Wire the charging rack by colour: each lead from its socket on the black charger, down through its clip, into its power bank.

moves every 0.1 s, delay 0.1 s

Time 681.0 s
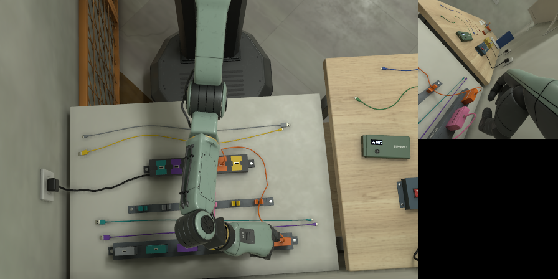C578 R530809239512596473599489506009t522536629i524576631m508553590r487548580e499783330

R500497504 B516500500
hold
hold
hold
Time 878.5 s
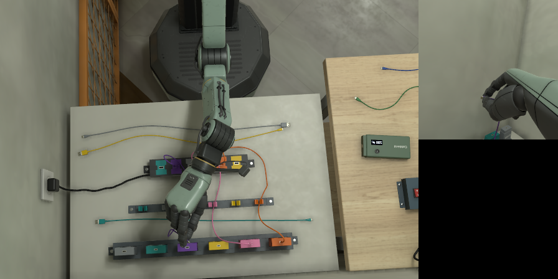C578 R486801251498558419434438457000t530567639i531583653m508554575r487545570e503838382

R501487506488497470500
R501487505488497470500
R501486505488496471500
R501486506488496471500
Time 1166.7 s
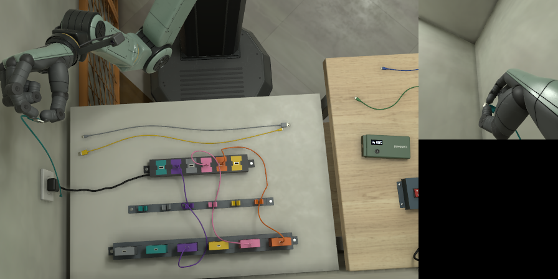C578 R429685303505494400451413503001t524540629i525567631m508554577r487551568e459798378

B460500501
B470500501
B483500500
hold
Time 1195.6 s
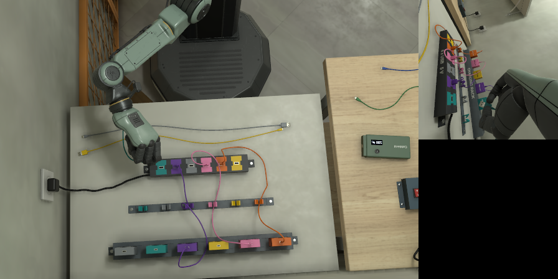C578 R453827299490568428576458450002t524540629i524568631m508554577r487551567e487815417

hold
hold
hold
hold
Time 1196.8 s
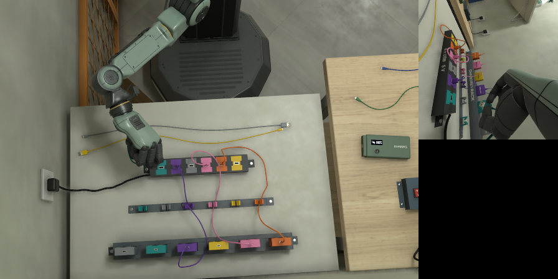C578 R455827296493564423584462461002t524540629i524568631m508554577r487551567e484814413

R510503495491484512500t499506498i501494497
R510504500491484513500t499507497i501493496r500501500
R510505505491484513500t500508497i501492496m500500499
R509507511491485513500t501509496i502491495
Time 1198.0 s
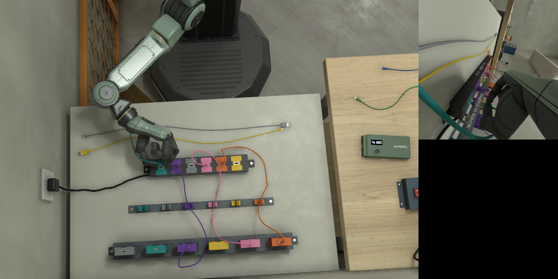C578 R465840298512540409599496511002t522540629i525568632m508554576r487552568e482813410

hold
R500500500r500499500
hold
hold
R500502501501502500500
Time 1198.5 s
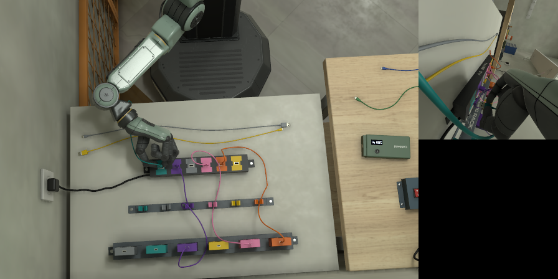C578 R465840298512540409599496511002t522540629i525568632m508554577r487551568e482813410

R500505501502503499500
R501507502503504497500
R501508502503505497500
R500507501
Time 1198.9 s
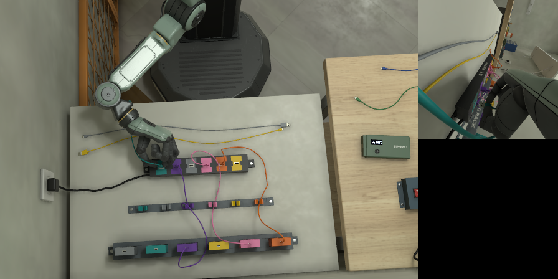C578 R465842298509543410600493506002t522540629i525568632m508554577r487551568e484813412

R500504500501501499500
hold
hold
hold
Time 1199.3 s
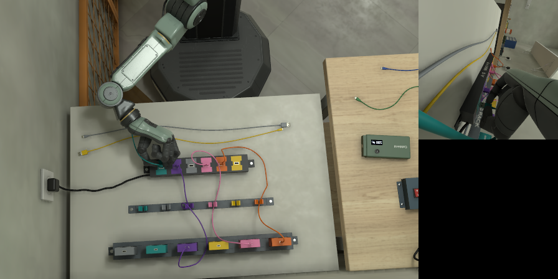C578 R465844298507544411600491504002t522540629i525568632m508554577r487551568e484813412

hold
R500501501501500501500
hold
R500502500
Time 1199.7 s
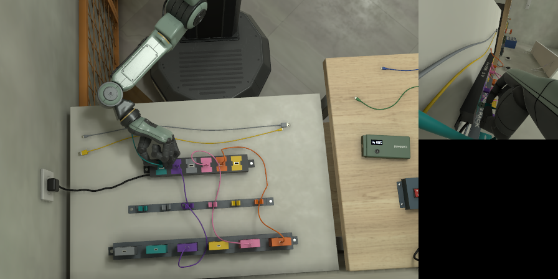C578 R465844299507545411600492504002t522540629i525568632m508554577r487551568e484814412

R500502500
R500502500
R500503500501499500500
R500503500t501507497i501493496
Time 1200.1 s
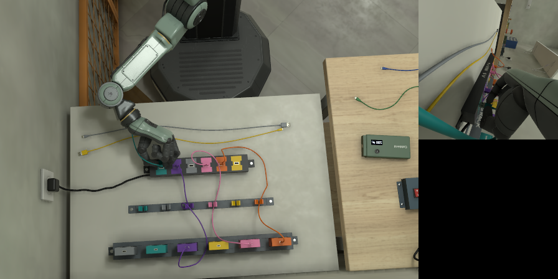C578 R465845299507545411600492504002t521540629i525568632m508554577r487551568e484813412

R500503500500500500500i501492496
Rt502508496i502491495m500500499r500501500
Rt502509496i502490495
Rt502510495i502489494
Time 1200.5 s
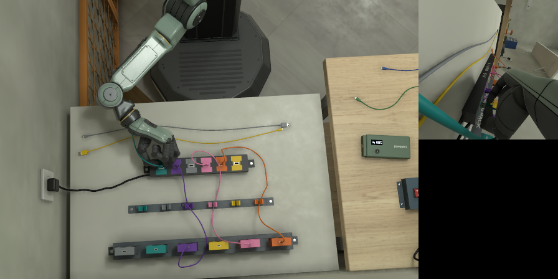C578 R465845298508545411600492505002t521540629i525568632m508554576r487552568e484813412

hold
Rt503511495
R500500500
R500498500
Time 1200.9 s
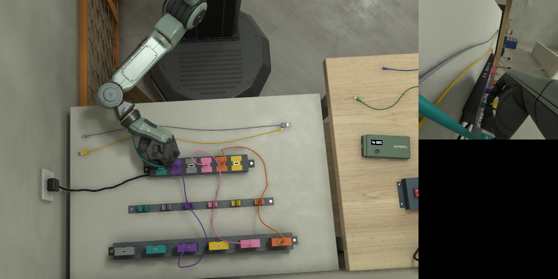C578 R465845298508545411600492505002t521540629i524568632m508554576r487552568e484813412

R500496500t502510496i502490495
R501496500t502507497i502493496r500500499
R501497500t501506497
R500499500m500500501r500499500
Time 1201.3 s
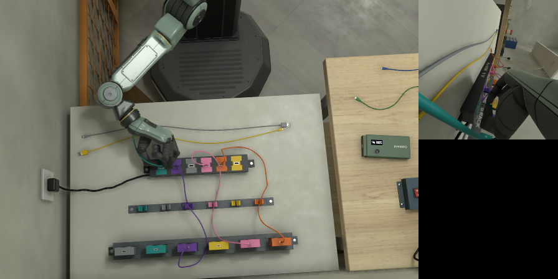C578 R465844299508546411600492504002t521540630i525568632m508554576r487552567e484813412

Ri500494497
hold
hold
hold
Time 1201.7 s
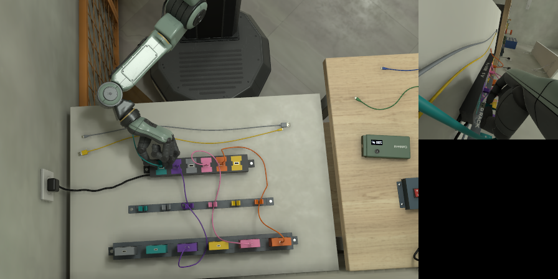C578 R465844298508546411600492504002t521540629i524568632m508554576r487551567e484813412

R500500500499499502500
R500501501498497503500
R500502501498497503500
R500502500498497503500
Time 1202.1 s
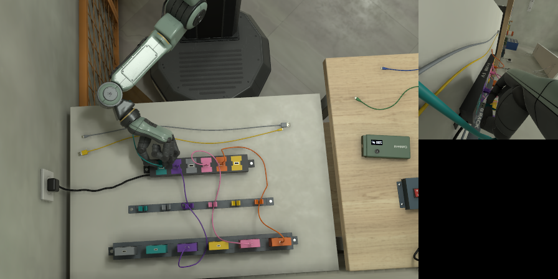C578 R465844299509544410600496508002t521540629i524568632m508554576r487551567e483813412

hold
hold
hold
hold
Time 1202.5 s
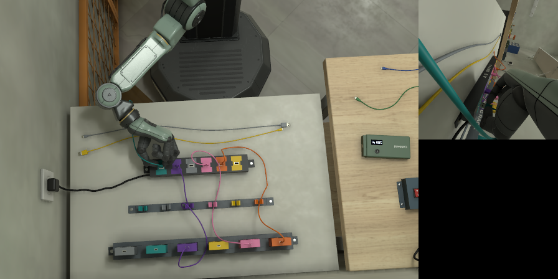C578 R465844299510543410600497509002t521540629i524568632m508554577r487551567e483813411

R500501501499499500500
R500502501498499500500
R499502500
R500502500
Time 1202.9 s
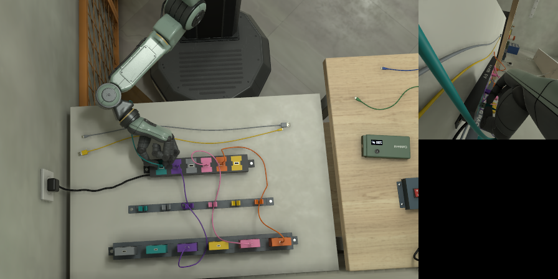C578 R465845299510541410599498510002t521540629i524568632m508554577r487551567e483813411

R500502500500499500500
R500503500
R500502500500500500500
Ri501493496r500500501
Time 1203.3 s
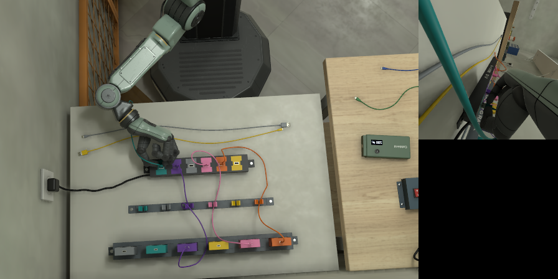C578 R465846299511541410599497511002t521540629i524568632m508554577r487551567e482813411

R500502500t502508497i502492496
Ri502491495r500501500
Rt502509496m500500499
Rt502510495i502490494
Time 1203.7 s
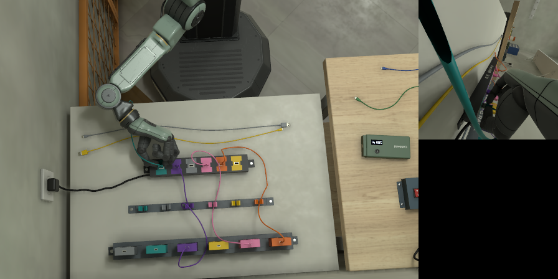C578 R465846299511541410599497511002t521540629i525568632m508554576r487552568e483813411

Rt502511495i502489494
R499501500500500498500
R499502500500500496500
R499502499500500495500
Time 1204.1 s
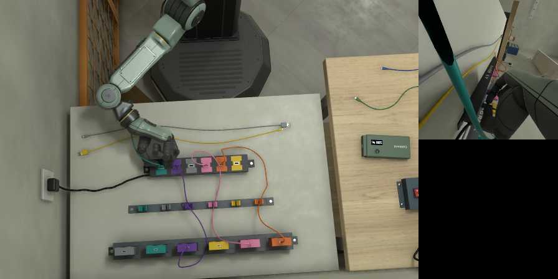C578 R465846299512541409599494511001t521540629i525568632m508554576r487552568e482813411

R499502499
R500502500500500504500
R501503500500500510500
R502503500500500510500
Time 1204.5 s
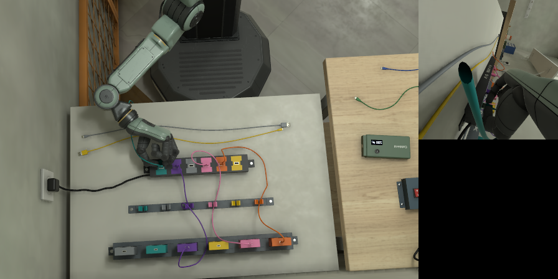C578 R465846299510541409599499511001t521541629i525568632m508554576r487552568e483813411

hold
R499502499500500499500
R498502499500500494500
hold
